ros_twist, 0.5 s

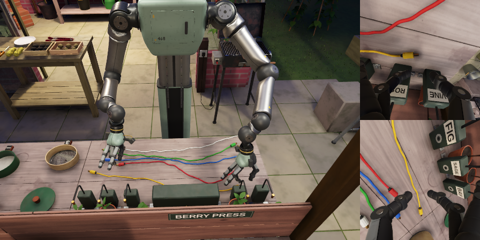R 508 -286 116, 44 -9 -89, 84 -31 44, 30, tips 0 -25 145, 23 103 129, 0 23 147, -23 103 129. L 608 320 74, 34 6 -94, -16 99 0, 36, tips 0 28 145, 23 -102 129, 0 -26 147, -23 -102 129. Base. Camera 1210 1 1037, -73 2 -69, 3 100 -1

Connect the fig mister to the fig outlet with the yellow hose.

right_twist: {linear: {x: -0.121, y: -0.185, z: -0.039}, angular: {x: -0.44, y: 0.69, z: 0.08}}
right_gripper: {position: 0.030}
right_thumb: {thumb_x: 0.000, thumb_y: 0.000, thumb_z: 0.000}
right_index: {index_x: 0.000, index_y: 0.000, index_z: 0.000}
right_middle: {middle_x: 0.000, middle_y: 0.000, middle_z: 0.000}
right_ring: {ring_x: 0.000, ring_y: 0.000, ring_z: 0.000}
left_twist: {linear: {x: 0.000, y: 0.000, z: 0.000}, angular: {x: 0.00, y: 0.00, z: 0.00}}
left_gripper: {position: 0.036}
left_thumb: {thumb_x: 0.000, thumb_y: 0.000, thumb_z: 0.000}
left_index: {index_x: 0.000, index_y: 0.000, index_z: 0.000}
left_middle: {middle_x: 0.000, middle_y: 0.000, middle_z: 0.000}
left_ring: {ring_x: 0.000, ring_y: 0.000, ring_z: 0.000}
cmd_vel: {linear: {x: 0.000, y: 0.000}, angular: {z: 0.000}}
